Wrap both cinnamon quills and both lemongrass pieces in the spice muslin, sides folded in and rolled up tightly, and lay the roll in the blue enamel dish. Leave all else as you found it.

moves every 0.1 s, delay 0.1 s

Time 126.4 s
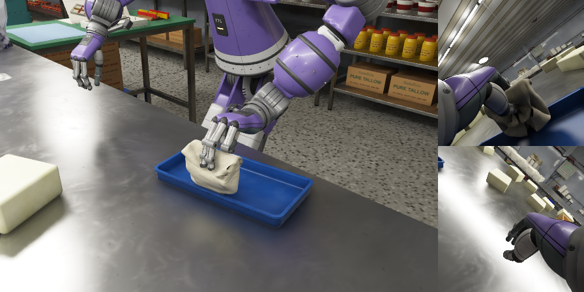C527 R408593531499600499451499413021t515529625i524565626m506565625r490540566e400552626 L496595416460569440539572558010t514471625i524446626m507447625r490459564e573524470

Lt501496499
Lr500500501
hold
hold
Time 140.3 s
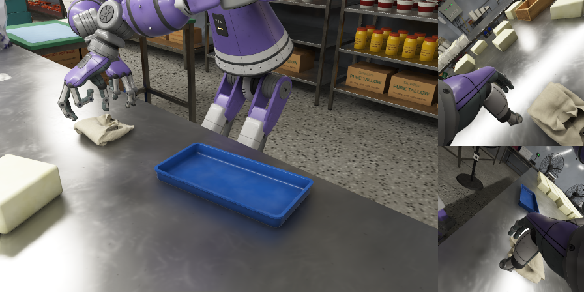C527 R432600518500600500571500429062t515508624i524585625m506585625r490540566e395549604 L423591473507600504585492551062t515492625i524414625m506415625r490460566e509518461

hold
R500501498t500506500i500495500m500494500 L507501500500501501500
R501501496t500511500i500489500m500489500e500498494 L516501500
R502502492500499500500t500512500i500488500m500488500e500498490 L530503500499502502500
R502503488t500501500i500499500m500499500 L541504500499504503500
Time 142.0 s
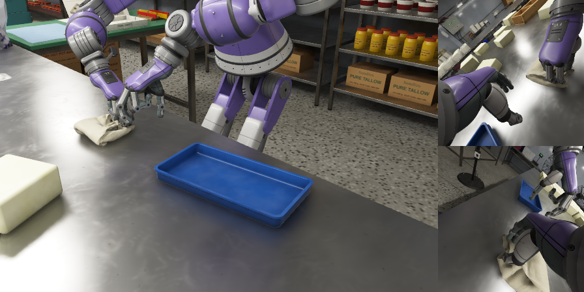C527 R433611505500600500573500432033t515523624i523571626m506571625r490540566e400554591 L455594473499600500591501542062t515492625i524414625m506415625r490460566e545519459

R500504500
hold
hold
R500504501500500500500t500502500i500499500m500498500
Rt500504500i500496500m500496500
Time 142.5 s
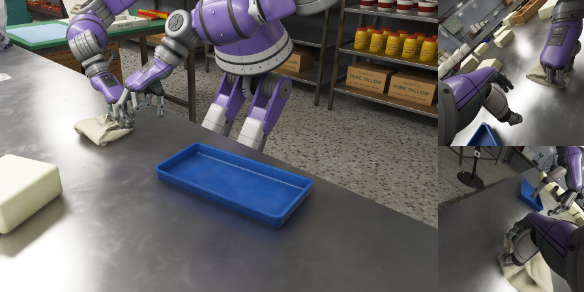C527 R433613505500600500573500432033t515522624i524570625m506571625r490540566e400555591 L455594473499600500591501542062t515492625i524414625m506415625r490460566e545519459

hold
Rt500504500i500496500m500496500
Rt500504500i500497500m500496500
Rt500504500i500497500
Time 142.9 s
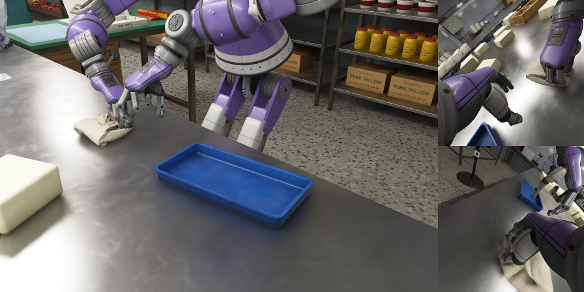C527 R433613505500600500573500432026t515525624i524566625m506566625r490540566e400555591 L455594473499600500591501542062t515492625i524414625m506415625r490460566e545519459

Rt500504500i500497500m500496500
Rt500505500i500497500m500496500
Rt500505500i500497501m500496501
Rt500505500i500497501m500496501
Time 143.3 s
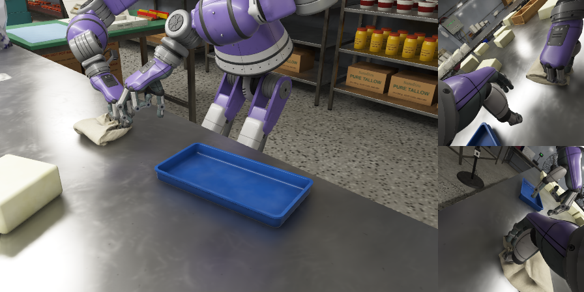C527 R433613505499600500573500432019t515527624i523562625m506561625r490540566e400555591 L455594473499600500591501542062t515492625i524414625m506415625r490460566e545519459

Rt500506500i500496500m500496500
R499505501t500505500i500495500m500495500
Rt500505500i500495500m500495500
Rt500506500i500496500m500495500
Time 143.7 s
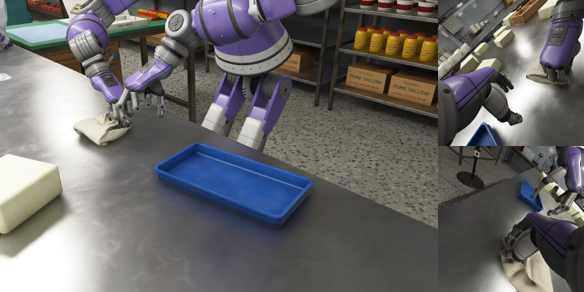C527 R433613504500600500573500432010t515532625i523558625m506557625r490540566e400555591 L455594473499600500591501542062t515492625i524414625m506415625r490460566e545519459

Rt500506500i500495500m500495500
Rt500506500i500495500m500495500
Rt500507499i500495500m500495500
Rt499506499i500494499m500495500
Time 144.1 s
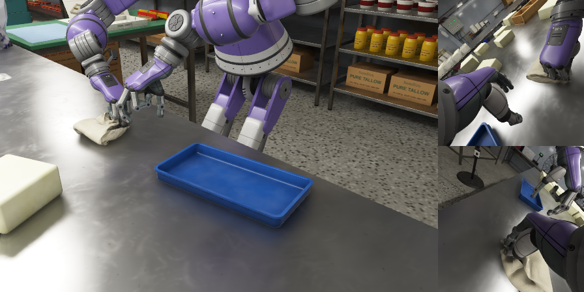C527 R433613505500600500573500432001t516535625i524552626m506551626r490540566e400555591 L455594473499600500591501542062t515492625i524414625m506415625r490460566e545519459

Rt500512496i499495498m500496497r500500499
Rt501519494i498493497m499494496r500500497
Rt502524491i497493497m499491495
Rm499490495r500500497
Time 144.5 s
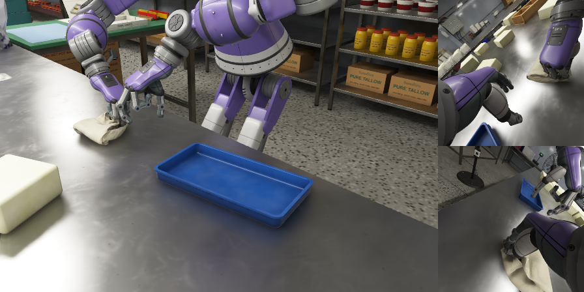C527 R432613505499600500573500432000t516539625i523547624m506549625r490540565e400555591 L455594473499600500591501542062t515492625i524414625m506415625r490460566e545519459

Rr500500497
hold
Rr500500497
R501503502r500501497
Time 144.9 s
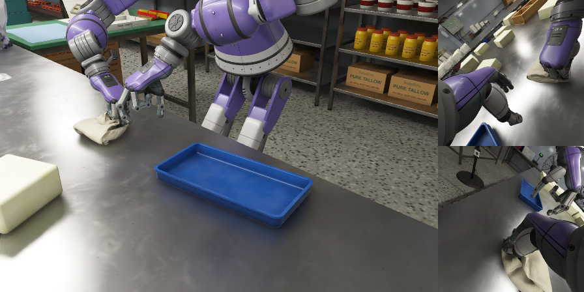C527 R432613504499600499573500432000t517539625i522547625m508549625r490540561e400555591 L455594473499600500591501542062t515492625i524414625m506415625r490460566e545519459

R502501503
R505498505r500501497
R508494508500501499500
R513492511500502499500r500501498
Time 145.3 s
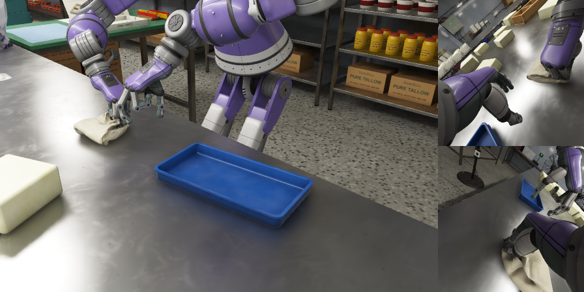C527 R433613505500600500573500432000t517540625i522548625m508549626r490541558e400555591 L455594473499600500591501542062t515492625i524414625m506415625r490460566e545519459

R517494514500502499500
R521497516500503499500r500501499
R521498517500503499500r500501499
R519499515500503499500
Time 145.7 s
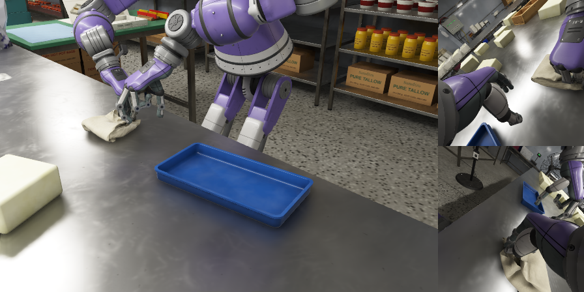C527 R440610510501600500571499429000t517540625i523548625m508549626r490542556e399555596 L455594473499600500591501542062t515492625i524414625m506415625r490460566e545519459

R513499511
R508500506500501500500e499499503
R503500502
hold
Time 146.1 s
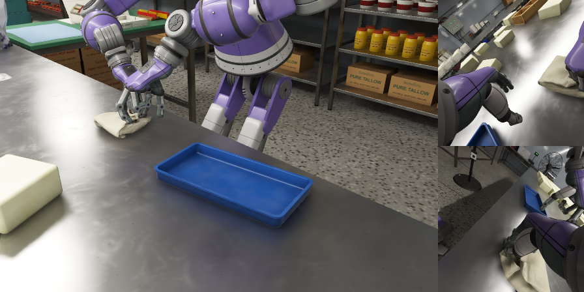C527 R446610515501600499569499427000t517540625i523548625m508549626r490543555e399556599 L455594473499600500591501542062t515492625i524414625m506415625r490460566e545519459

hold
hold
R499497499
R498493499
R497487497
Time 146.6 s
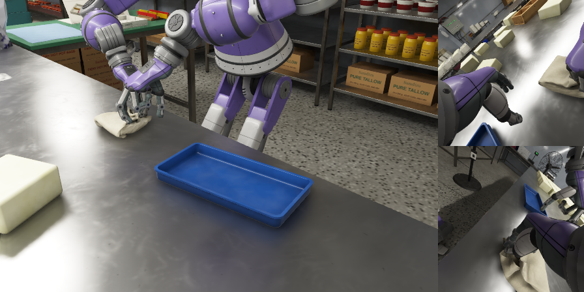C527 R445609515501600499569499427000t517540625i523548625m508549626r490543555e399555599 L455594473499600500591501542062t515492625i524414625m506415625r490460566e545519459

R495482495
R492480492
R489481490
R487482488
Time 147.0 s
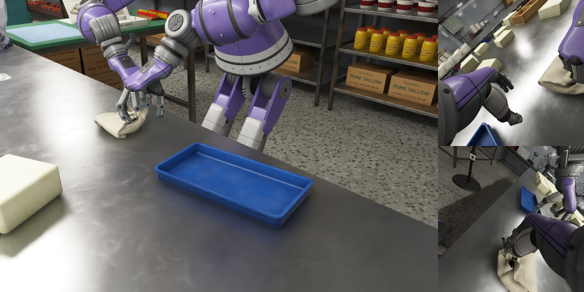C527 R442601512501600499569499427000t517540625i523548625m508549626r490543555e397552597 L455594473499600500591501542062t515492625i524414625m506415625r490460566e545519459

R487485488
R486488487
R486492486
R485494486
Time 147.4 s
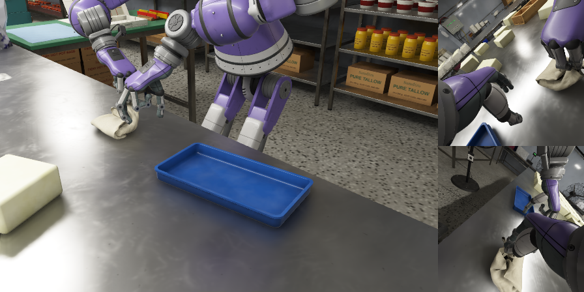C527 R437596508501600499569499427000t517540625i523548625m508549626r490543555e396550594 L455594473499600500591501542062t515492625i524414625m506415625r490460566e545519459

R486494487
R489495490
R493497493
R496499497
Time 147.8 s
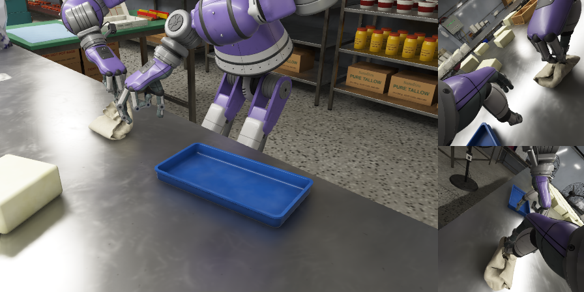C527 R432594503501600500569499427000t517540625i523548625m508549626r490543555e396548590 L455594473499600500591501542062t515492625i524414625m506415625r490460566e545519459

hold
R500500500
hold
hold
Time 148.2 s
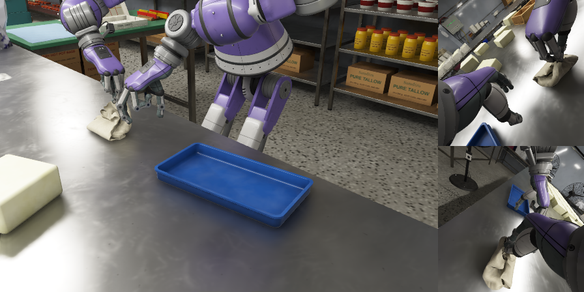C527 R432594502501600499569499427000t517540625i523548625m508549626r490543555e396548590 L455594473499600500591501542062t515492625i524414625m506415625r490460566e545519459

hold
hold
R501503501
R502506501
R502510502
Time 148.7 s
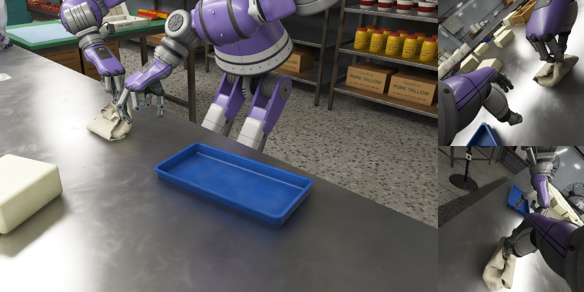C527 R432595503501600499569499427000t517540625i523548625m508549626r490543555e396548590 L455594473499600500591501542062t515492625i524414625m506415625r490460566e545519459

R502513501
R499515499
R497515497
R493512494
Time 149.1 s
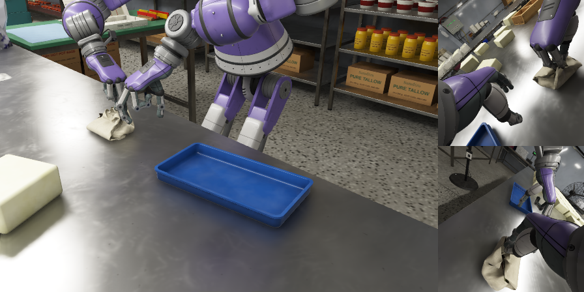C527 R432600503501600500569499427000t517540625i523548625m508549626r490543555e397550590 L455594473499600500591501542062t515492625i524414625m506415625r490460566e545519459

R491508491
R489504490
R489503490e500496491
R492501492
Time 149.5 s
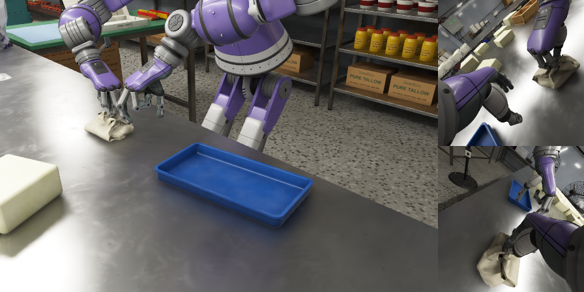C527 R429603499501600500569499427000t517540625i523548625m508549626r490543555e399551588 L455594473499600500591501542062t515492625i524414625m506415625r490460566e545519459

R494501494
Ri498492497
hold
hold
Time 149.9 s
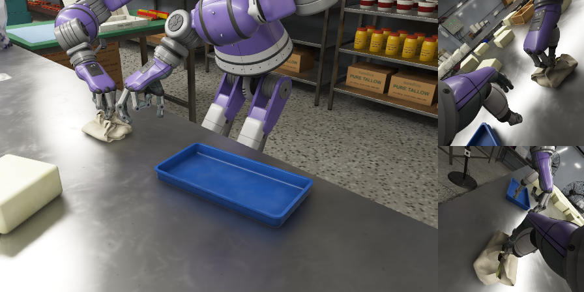C527 R427603497501600500569499427000t517540625i523548625m508549626r490543555e399550586 L455594473499600500591501542062t515492625i524414625m506415625r490460566e545519459

hold
hold
R498501498 Lt500497499i500505500m500505500
R495502496
R491502492 Lt500497500i500505500m500505500
